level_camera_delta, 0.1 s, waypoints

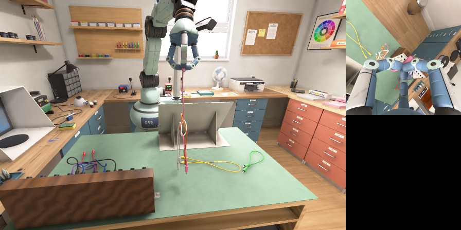R 33 48 501, -2 89 -45, -88 -22 -41, 2, tips 0 -10 133, 6 3 129, -8 6 133. Base. Camera 1339, 0 38 93, 100 -1 0

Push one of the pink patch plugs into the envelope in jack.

R500500500500500500498t500505496i498499500m507495494 B500499500
